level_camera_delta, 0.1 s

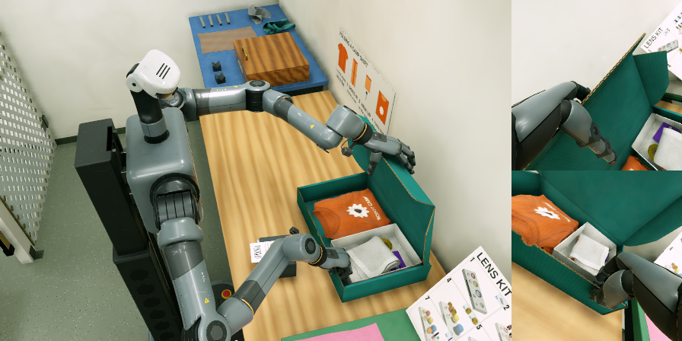R 177 1139 732, 7 100 2, 97 -8 21, 0, tips 17 39 123, 24 53 124, 6 55 124, -13 56 121. L 344 877 899, 25 97 -4, -96 25 15, 96, tips 17 12 122, 29 -105 124, 6 -105 124, -18 -105 121. Base. Camera 1214, -4 69 72, 100 6 0

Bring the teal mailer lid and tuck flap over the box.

R500499500500500500500t503516494i499490496m500496498r500499500 L495503499500499500500t500499500i500501500m500501501r500501499
